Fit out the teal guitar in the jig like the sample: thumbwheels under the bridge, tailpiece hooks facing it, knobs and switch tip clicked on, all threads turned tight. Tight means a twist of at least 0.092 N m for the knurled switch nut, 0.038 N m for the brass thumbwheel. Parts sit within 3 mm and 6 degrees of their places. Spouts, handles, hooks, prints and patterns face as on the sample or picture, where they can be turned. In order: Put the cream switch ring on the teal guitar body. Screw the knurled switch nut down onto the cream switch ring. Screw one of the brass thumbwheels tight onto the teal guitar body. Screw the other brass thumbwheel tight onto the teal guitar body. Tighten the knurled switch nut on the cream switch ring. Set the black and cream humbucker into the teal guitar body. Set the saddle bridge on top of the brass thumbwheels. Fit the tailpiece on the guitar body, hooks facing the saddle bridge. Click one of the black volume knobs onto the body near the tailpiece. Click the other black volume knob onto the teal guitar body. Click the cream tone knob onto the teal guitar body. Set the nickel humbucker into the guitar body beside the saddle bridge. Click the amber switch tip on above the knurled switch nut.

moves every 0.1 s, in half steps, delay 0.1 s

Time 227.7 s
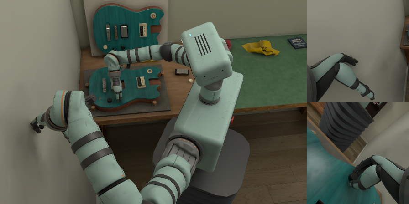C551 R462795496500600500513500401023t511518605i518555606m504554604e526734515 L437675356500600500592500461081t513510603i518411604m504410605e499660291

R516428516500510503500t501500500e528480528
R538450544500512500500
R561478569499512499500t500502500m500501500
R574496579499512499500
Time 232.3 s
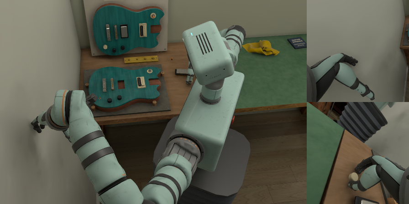C551 R562810541500600500461500408033t513516604i517562605m504562605e603716525 L437675356500600500592500461081t513510603i518411604m504410605e498660291

Ri500494500m500495500
Rt500504500i500494500m500495500
Rt500504500i500494500m500495500
Rt500504500i500494500m500495500
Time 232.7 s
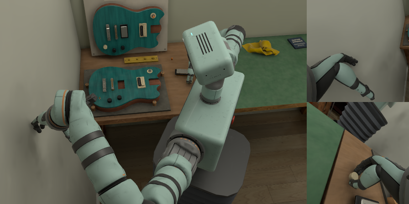C551 R562810542500600500461500408022t513521604i517556606m504557605e603716525 L437675356500600500592500461081t513510603i518411604m504410605e498660291

Rt500499500i500499500m500495500
Rt500501500i500497499m500499500
Rt501509498i500493498m500498499
Rt502518495i500488496m500497498
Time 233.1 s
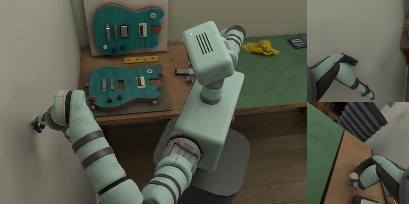C551 R562810542500600500461500408019t513520605i518553606m504552606e603716525 L437675356500600500592500461081t513510603i518411604m504410605e498660291

R499494499t502523492i499486495m500495497
R499476499t502521493
R501454499t502521493i499485494m500494498
R500434497
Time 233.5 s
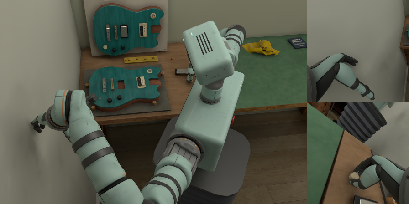C551 R562808542500600500461500408016t512524604i518552606m503552604e603714525 L437675356500600500592500461081t513510603i518411604m504410605e498660291

R499418499
R494406500
R483406500
R453424504499494499500
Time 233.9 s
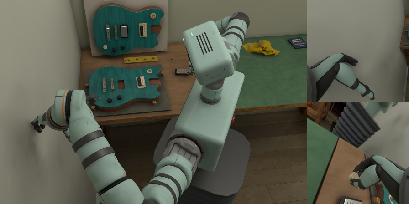C551 R562791542500600501461501408015t512523604i519551605m503551605e602697526 L438675356500600500592500461081t513510603i518411604m504410605e498660291

R425444510500490500500
R412460514500488500500
R407468514500488500500
R405472510499488501500t504521493
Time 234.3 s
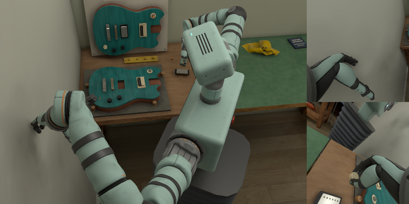C551 R547778544500600501467501406015t512523604i519551605m503551605e598695528 L437675356500600500592500461081t513510603i518411604m504410605e498660291

R405472507499486501500
R404470503500486500500
R401468497501486501500
R401468494501486501500
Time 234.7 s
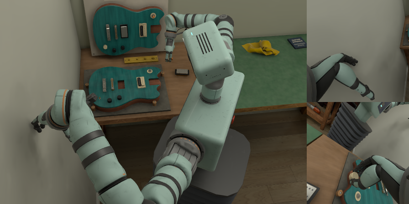C551 R526772546501600500477500403015t512523604i519551605m503551605e586708532 L437675356500600500592500461081t513510603i518411604m504410605e498660291

R404468492501486501500
R408468487501486501500
R411468485501486501500
R424470483501488501500t505521493m501495498
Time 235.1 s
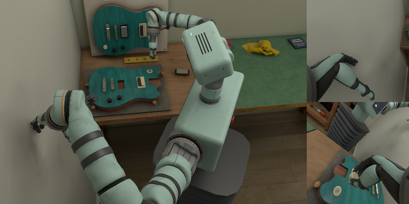C551 R505766545501600500488500401015t512523604i519551605m503551605e567713534 L437675356500600500592500461081t513510603i518411604m504410605e498660291

R443476486501492501500
R469486492501496501500
hold
hold
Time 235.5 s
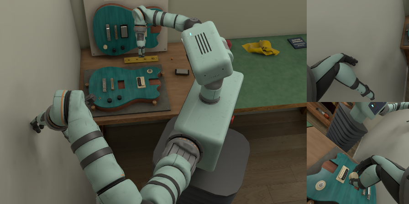C551 R491762542500600500495500400016t514523604i519551605m504551605e553713532 L437675356500600500592500461081t513510603i518411604m504410605e498660291

hold
hold
R501496499
R491500489500504500500
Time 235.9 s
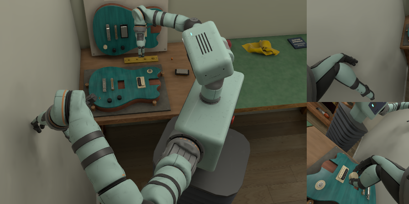C551 R492762542500600501495501400016t514523604i519551605m504551605e553713532 L437675356500600500592500461081t513510603i518411604m504410605e498660291

R472508472500512500500
R452516455500522500500
R436520442500528500500
R428524436499530501500e472550480
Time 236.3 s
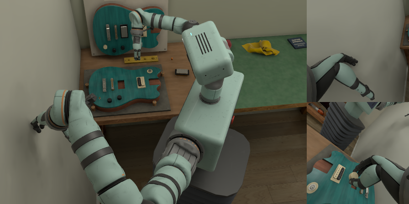C551 R485764537501600501485501401016t514523604i519552605m504551605e551716531 L437675356500600500592500461081t513510603i518411604m504410605e498660291

R425524434500532503500e466554477
R425524434501534501500
R426524432500534500500
R426524432500532503500
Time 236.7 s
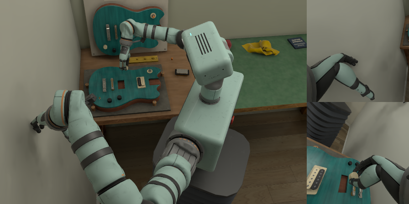C551 R468770523501600500462501407016t514523604i519552605m504551605e544727527 L437675356500600500592500461081t513510603i518411604m504410605e498660291

R426524435500532503500
R426524435501532501500
R425524434501532501500
R428528436500532503500
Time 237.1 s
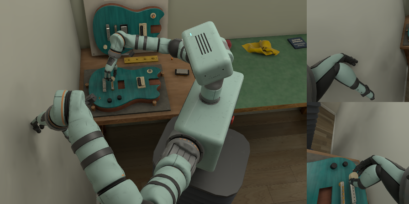C551 R451776508501600500441501419015t514523604i519552605m504551605e534734519 L437675356500600500592500461081t513510603i518411604m504410605e498660291

R433534439500532503500
R452544455501528501500
R477556477501520501500
R496548496501510501500
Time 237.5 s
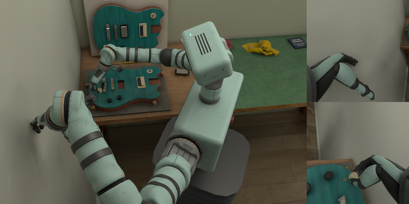C551 R437785496501600500424501435015t514523604i519552605m504551605e525740509 L437675355500600500592500461081t513510603i518411604m504410605e498660291

R503520503
hold
hold
R503498500
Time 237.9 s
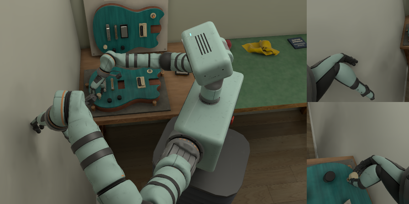C551 R436791495501600500421501439015t514523604i519552605m504551605e525743507 L437675356500600500592500461081t513510603i518411604m504410605e498660291

hold
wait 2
R504498501t502522492i498485494m500496498
hold
hold
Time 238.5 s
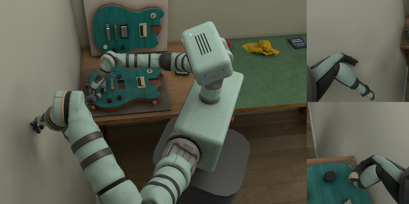C551 R436791495501600500421501439015t514523604i519552605m504551605e525743507 L437675356500600500592500461081t513510603i518411604m504410605e498660291

hold
R503500500
R504504501
R504508501
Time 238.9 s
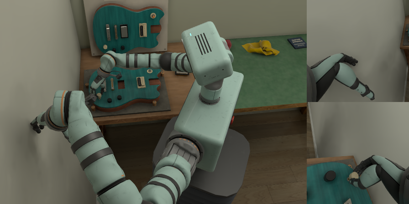C551 R436792495501600500421501439015t513524604i518552606m504551605e525743507 L437675356500600500592500461081t513510603i518411604m504410605e498660291

R503510500
R503510500
R501508501
R501504501
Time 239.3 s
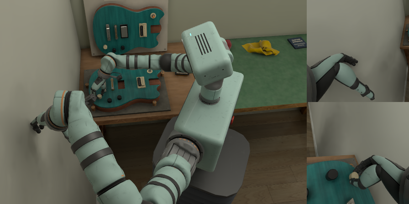C551 R436794496501600500421501439015t513524604i518552606m504551605e525744506 L437675356500600500592500461081t513510603i518411604m504410605e498660291

R503500500
hold
hold
Rt503525491i498481493m500494498
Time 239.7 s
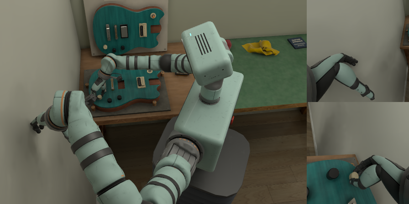C551 R436795496501600500421501439015t513524604i518552606m504551605e525744506 L437675356500600500592500461081t513510603i518411604m504410605e498660291

R503500500t505536481i498474487m500489495
R503506500t506539478i499471485m501488494
R503508500t505539478i500470485m501487494
R503510500i499469484
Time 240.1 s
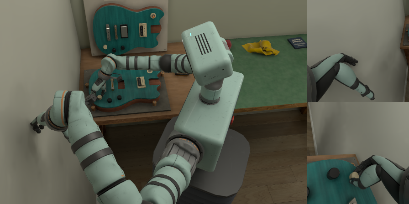C551 R436796496500600501421501439014t514525604i517552606m503551605e525745506 L437675356500600500592500461081t513510603i518411604m504410605e498660291

R503514500
R503518500
R503522500
R503524500i498471485
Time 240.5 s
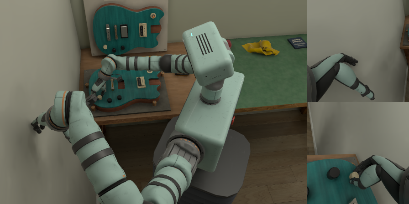C551 R436797496500600500421500439014t513524604i518551606m504550604e524745505 L438675355500600500592500461081t513510603i518411604m504410605e498660291

R503526500
hold
R504524501
hold
R504522501t504532486i498478490m500491496
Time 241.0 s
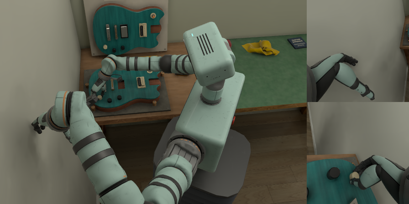C551 R436797496499600500421500439014t512524604i518551606m504550604e524745505 L438675355500600500592500461081t513510603i518411604m504410605e498660291

R503510500t501512497i499492498m500497499
R503500500t500499500i500501500m500501500
R503498500i500501500
Rt500499500i500502500m500502500
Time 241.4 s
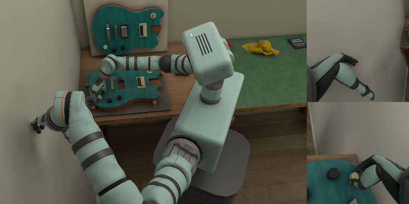C551 R436797496500600500421501439017t512521605i518552606m503551604e524745505 L437675355500600500592500461081t513510603i518411604m504410605e498660291

R503496500t500499500i500502500m500503500
R503490500t500496499i500507499m500507500
R503476500t501491499i500512499m500512500
R503460500t501488500i500514500m500514501
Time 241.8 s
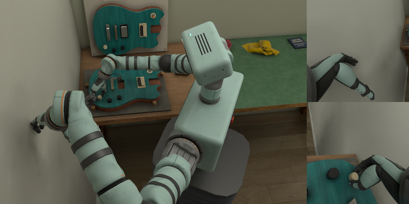C551 R436796496501600500421501439024t512519604i518556605m503555604e525745505 L437675356500600500592500461081t513510603i518411604m504410605e498660291

R507440504499494501500t500492500e504486516
R516430513499490501500
R541450532499486501500
R567476555499484501500t500501500m500501500
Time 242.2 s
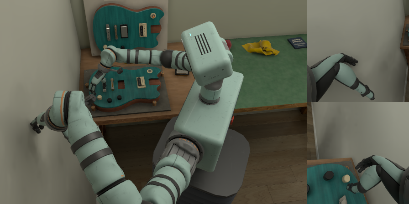C551 R438783498499600500424500434045t512510604i518568606m503567605e526741510 L437675355500600500592500461081t513510603i518411604m504410605e498660291

R579492568500484500500
R584498569500484500500
R584500566499484499500
R585500565499482499500
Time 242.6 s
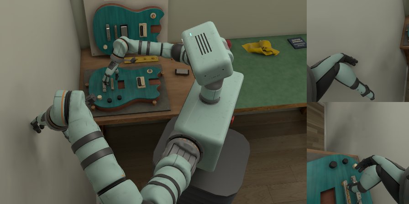C551 R456782512499600500433499426045t513511604i518568606m503568605e539739519 L437675356500600500592500461081t513510603i518411604m504410605e498660291

R586498561500480500500
R586498558501480499500
R589498558500480497500
R591498556499480499500
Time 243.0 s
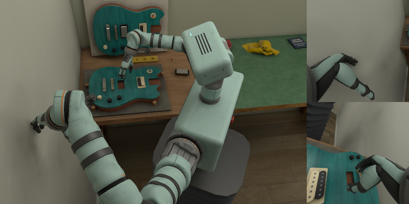C551 R474782525499600500445500417045t513511604i518568606m503568605e553735526 L437675356500600500592500461081t513510603i518411604m504410605e498660291

R592498552499480499500
R592498549500480497500
R593500548501482499500e552478510
R595500547500482500500
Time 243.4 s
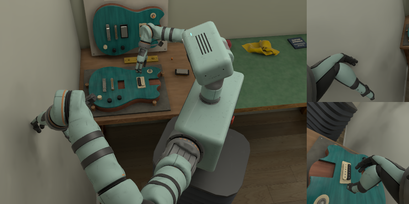C551 R494782536500600500458500409045t513511604i518568606m503568605e566729530 L437675356500600500592500461081t513510603i518411604m504410605e498660291

R598498544499480499500
R596498542500480497500
R596498539501482499500
R599498537500484500500
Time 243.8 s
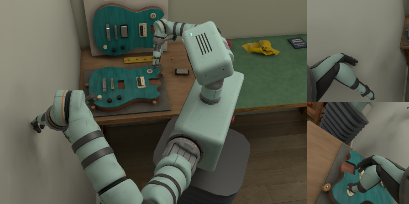C551 R515782546499600500472500404045t513511604i518568606m503568605e577723531 L437675356500600500592500461081t513510603i518411604m504410605e498660291

R599496534499486499500
R598496532500486497500
R599500531501486499500
R593510528501486499500
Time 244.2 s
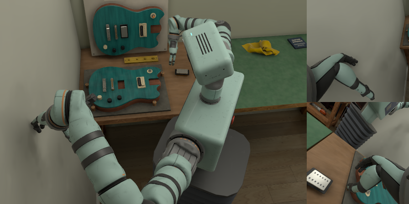C551 R537782554499600500482499402045t513511604i518568606m503568605e586715531 L437675356500600500592500461081t513510603i518411604m504410605e498660291

R569540521500486497500
R541570513500488497500
R517574506501492499500
R504562501500494500500
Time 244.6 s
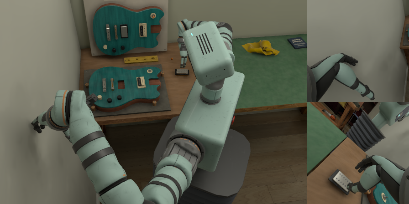C551 R551793558500600499492499400045t513511604i518568606m503568605e588717530 L438675356500600500592500461081t513510603i518411604m504410605e498660291

R499536499
hold
hold
hold
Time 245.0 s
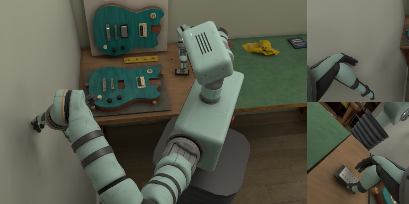C551 R551800558500600499493499400045t513511604i518568606m503568605e585723530 L437675356500600500592500461081t513510603i518411604m504410605e498660291

hold
hold
hold
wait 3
R500510497503500500500
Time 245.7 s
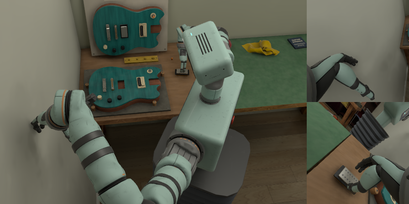C551 R551800558500600499493499400045t513511604i518568606m503568605e585723530 L437675356500600500592500461081t513510603i518411604m504410605e498660291

R500524494
R500528494
R501524499
R500514500
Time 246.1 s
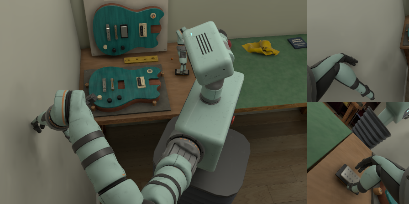C551 R551805558500600500493500400045t513511604i518568606m503568605e584726529 L437675356500600500592500461081t513510603i518411604m504410605e498660291

hold
hold
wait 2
Rt500503500i499497499m500497500
R500496497t500505500i499495499m500495500
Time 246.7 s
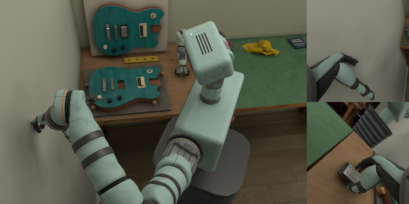C551 R550807558500600500493500400045t513511604i518568606m503568605e583727529 L437675356500600500592500461081t513510603i518411604m504410605e498660291

hold
Rt500504500i500495500m500495500
R501498499t500504500m500495500
Ri500496500m501500500
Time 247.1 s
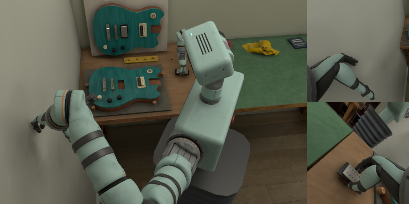C551 R550807558500600500493500400036t513515604i517563605m503563605e583727529 L437675356500600500592500461081t513510603i518411604m504410605e498660291

Rt500499500i500496500m500501500
Ri500496500
Rt500501500i500501500m500499500
Rt501510499i500495499m500496499
R501494499t502520496i500489497m500493498
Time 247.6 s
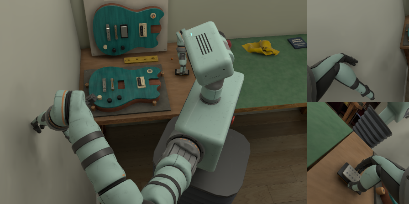C551 R550807557500600500493500400035t512514604i518561605m503563605e583727529 L437675356500600500592500461081t513510603i518411604m504410605e498660291

R501476499t502525493i500484496m500492498
R500452500
R500426500i499484496m500491498e528454506
R497408497m500490497e530444504
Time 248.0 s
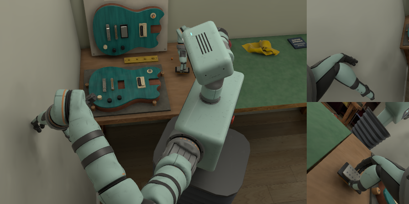C551 R550800558500600500493500400031t513518604i518560605m503562605e585724530 L437675356500600500592500461081t513510603i518411604m504410605e498660291

R480410492500506500500i499483495
R459422490500514500500
R438452489500524500500
R419480487500532500500
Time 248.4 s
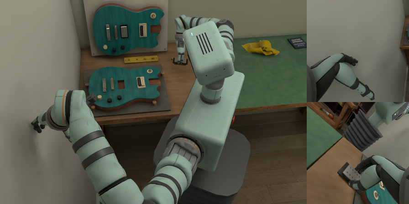C551 R544783557500600501486501401031t513518604i517560605m503562605e589713531 L438675356500600500592500461081t513510603i518411604m504410605e498660291

R409492486499534501500
R408496482499536501500
R411496479500536500500
R414496476501536501500
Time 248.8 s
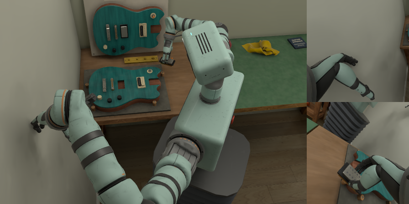C551 R524782553501600500460501408031t513518604i517560605m503562605e584718531 L437675356500600500592500461081t513510603i518411604m504410605e498660291

R417496473501538501500
R417498470500538503500
R417498468500536503500e476538493
R419496465501536501500e473536493
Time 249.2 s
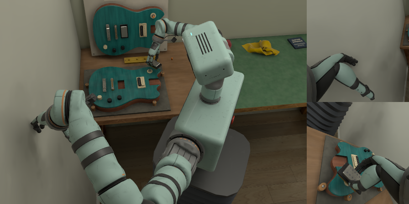C551 R505782548501600500436501423031t513518604i517560605m503562605e578724530 L437675356500600500592500461081t513510603i518411604m504410605e498660291

R424496463501536501500
R426496461500536503500
R428498456500536503500
R426496452501536501500
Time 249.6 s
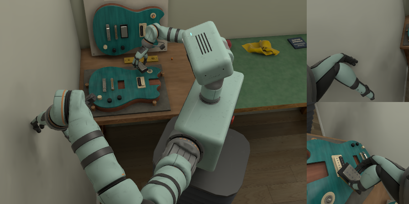C551 R488782540501600500418501443031t513518604i517560605m503562605e573731529 L437675356500600500592500461081t513510603i518411604m504410605e498660291

R422496445501536501500
R419498439500534500500
R422504436499534501500
R432516441500534503500t500522494m501490497
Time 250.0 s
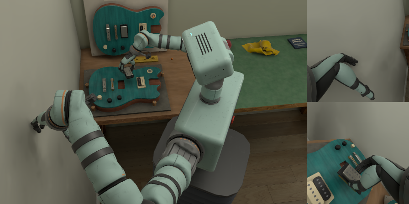C551 R470782528502600500406501467031t513518604i517560605m503562605e564737526 L437675356500600500592500461081t513510603i518411604m504410605e498660291

R459536462501528501500
R486550486501520501500
R500536497501510501500
hold
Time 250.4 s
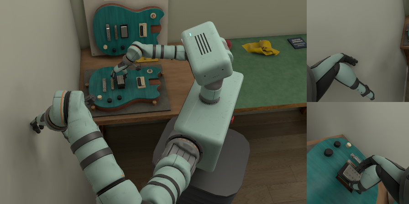C551 R462791522501600500401501485031t511518604i517560605m504562605e557744522 L437675356500600500592500461081t513510603i518411604m504410605e498660291

hold
Rt503523494
hold
R504498499500504503500
